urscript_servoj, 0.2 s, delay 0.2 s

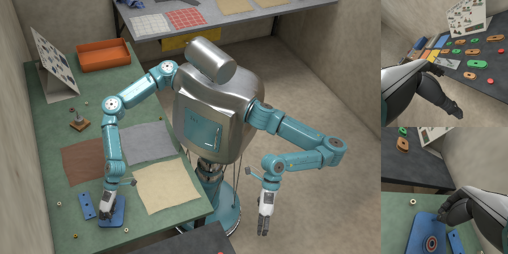R joints 82 25 -98 70 53 -46 53, 635 -134 80, 1 0 -100, 98 17 1, 3, tips 15 37 124, 21 52 125, 3 59 126. L joints 119 93 -101 131 63 -84 65, 400 430 282, 0 0 -100, -88 -47 0, 96, tips 15 12 123, 21 -106 124, 4 -106 125. Torso joints 346. Base. Camera 1139 559 1512, -58 -36 -73, -55 83 3
servoj([1.4398, 0.4360, -1.7088, 1.2247, 0.9205, -0.8104, 0.9223]) # right
rq_move(246) # right
set_thumb([0.015, 0.037, 0.124]) # right
set_index([0.021, 0.052, 0.125]) # right
set_middle([0.003, 0.059, 0.126]) # right
servoj([2.0731, 1.6206, -1.7635, 2.2830, 1.1057, -1.4706, 1.1408]) # left
rq_move(0) # left
set_thumb([0.015, 0.012, 0.123]) # left
set_index([0.021, -0.106, 0.124]) # left
set_middle([0.004, -0.106, 0.125]) # left
set_torso([0.346])
set_base([0.000, 0.000, 0.0000])

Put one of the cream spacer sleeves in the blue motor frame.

servoj([1.4333, 0.4318, -1.7091, 1.2152, 0.9185, -0.8043, 0.9208]) # right
rq_move(255) # right
set_thumb([0.013, 0.049, 0.120]) # right
set_index([0.020, 0.049, 0.124]) # right
set_middle([0.005, 0.048, 0.121]) # right
